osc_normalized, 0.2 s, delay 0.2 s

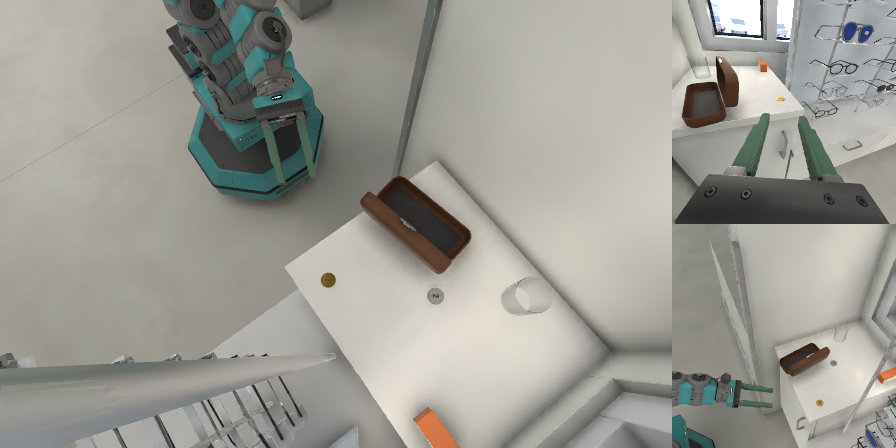R 527 -69 65, 90 -36 -26, -37 -93 0, 42. Camera 815 -158 663, -28 14 -95, 58 81 -5

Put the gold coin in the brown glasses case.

[0.133, -0.091, 0.005, 0.015, 0.052, 0.171, -0.05]
